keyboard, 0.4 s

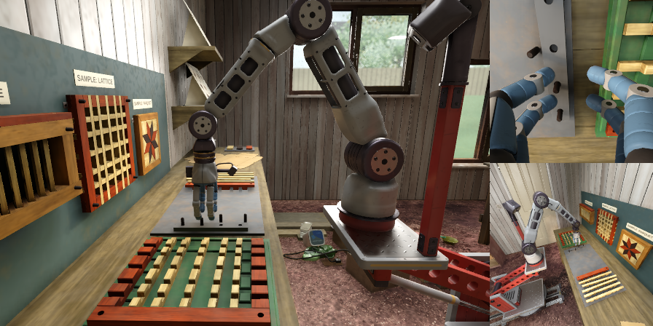R -112 319 754, 0 100 -1, -2 -1 -100, 36, tips 19 -26 146, 18 26 147, -18 26 146, -18 -26 146. Camera 1245, 0 23 97, 100 0 0

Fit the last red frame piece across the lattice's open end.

> w96 x1
